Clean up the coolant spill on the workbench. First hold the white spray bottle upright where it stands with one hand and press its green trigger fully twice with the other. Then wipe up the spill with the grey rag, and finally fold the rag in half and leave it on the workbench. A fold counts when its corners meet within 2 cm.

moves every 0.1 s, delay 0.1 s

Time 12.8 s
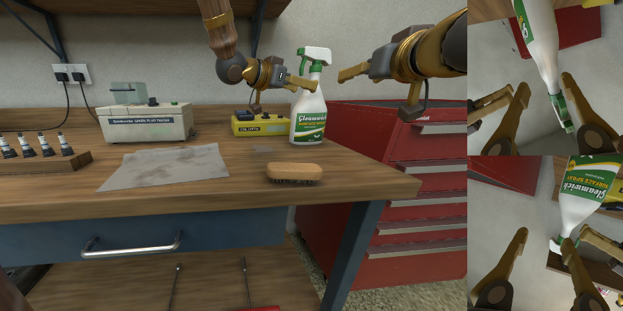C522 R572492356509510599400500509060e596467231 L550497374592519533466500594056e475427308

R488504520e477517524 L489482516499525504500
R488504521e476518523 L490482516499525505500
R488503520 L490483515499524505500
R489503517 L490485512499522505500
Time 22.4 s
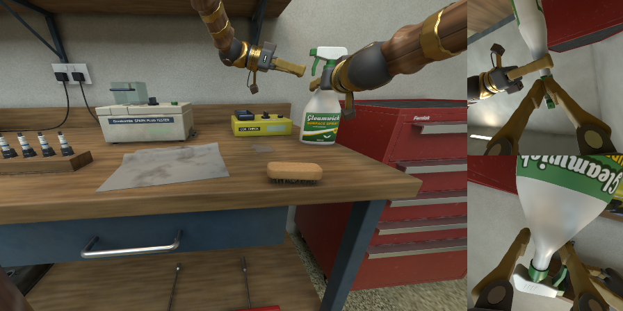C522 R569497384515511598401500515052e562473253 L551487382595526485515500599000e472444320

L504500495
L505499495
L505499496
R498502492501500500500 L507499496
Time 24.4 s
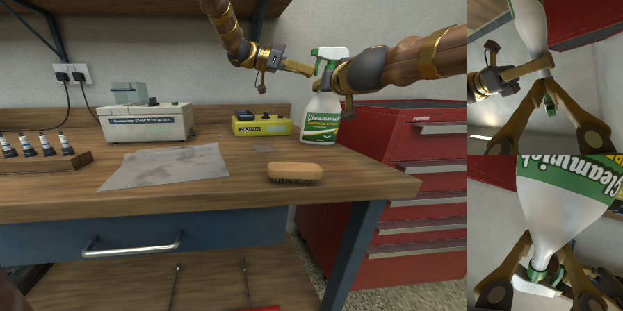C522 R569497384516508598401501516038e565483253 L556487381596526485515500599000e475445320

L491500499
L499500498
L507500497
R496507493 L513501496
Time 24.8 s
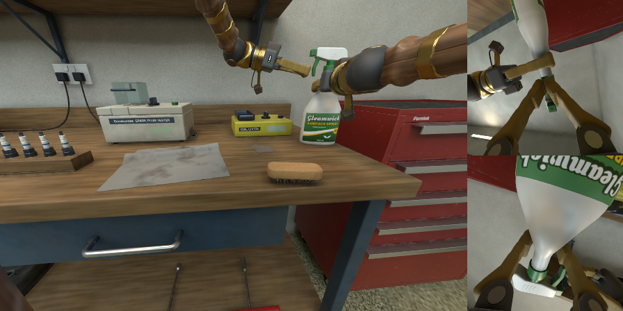C522 R569497385515509598401502515038e565483253 L554487381595526485515500599000e473444321

R493507493 L515500496
R490507493 L516500495
R486508494 L518500495
L515499495
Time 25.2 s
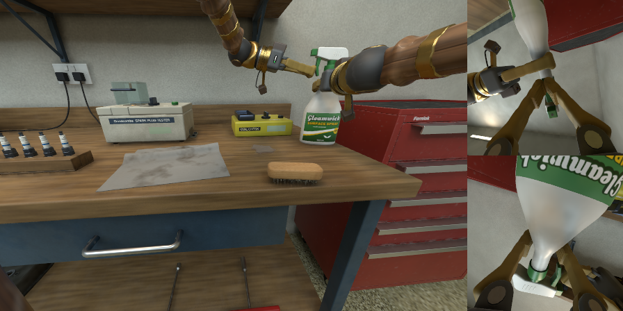C522 R569497384516509598401501516038e564483253 L559487381595526485515500599000e475446320

hold
R483508494 L508499495
hold
hold
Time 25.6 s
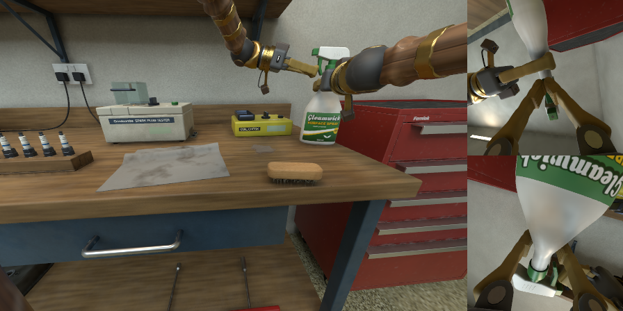C522 R570496385517508598401500517038e564483253 L560487381595526485515500599000e476446321

R487508493 L499500496e512524504
R491508492 L491500498
R493508492 L481499499
R496508492 L475499501
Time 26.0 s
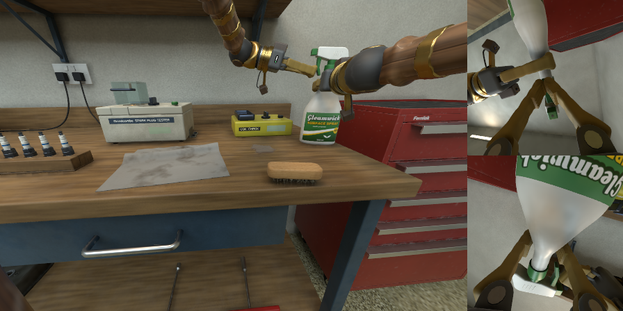C522 R569496384516508598401501516038e565483253 L557487381596526485515500599000e475445320

R497508492 L479500501
hold
hold
hold
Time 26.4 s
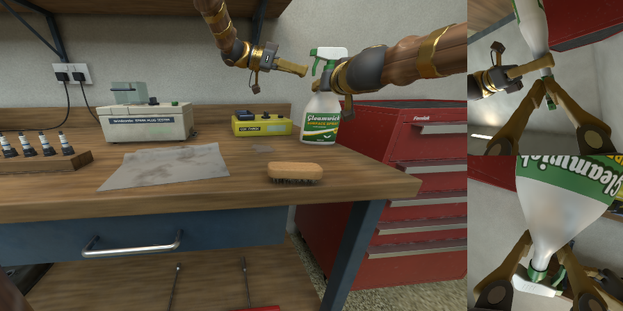C522 R569496384515509598401502515038e565483253 L552487381595526485515500599000e473444320

hold
hold
hold
L499501499
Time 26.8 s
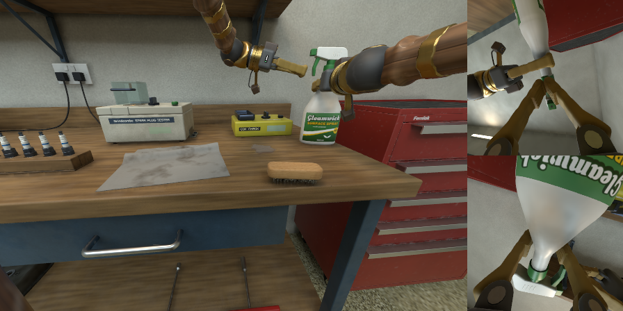C522 R569496384515509598401502515038e565483253 L552487381595526485515500599000e473444321

L500501500
hold
hold
L499501498
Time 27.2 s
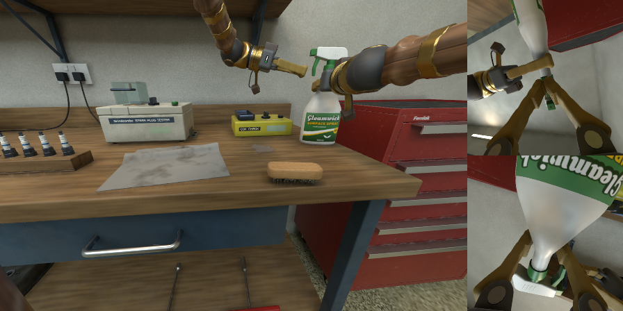C522 R569496384515509598401502515038e565483253 L552487382595526485515500599000e473444321

hold
hold
R499508492499500502522 L492500499500499500540
L484501501
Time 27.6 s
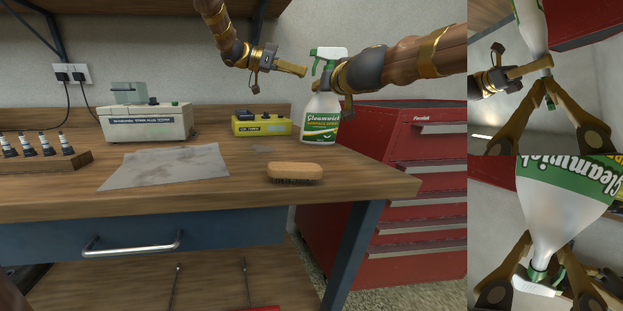C522 R569497384515509598401501515041e565483253 L552487382595526485515500599005e473444321

L474504502498495502500
L467505501497492503500
R496497491 L466508499495486505500
R497497490 L468512498494483506500
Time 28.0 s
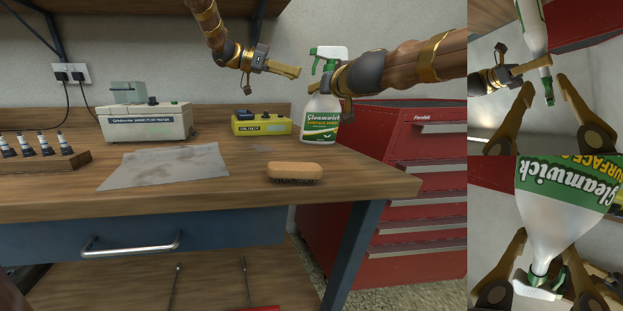C522 R569499384515510598401500515060e565483252 L545488383596527490510502599040e469441320

R497497486 L471515497493480508500e500485491
R496495477 L472515496493480508500e504486490
R494496465 L473515495492479508500
R493497456e541505477 L473516495492479508500
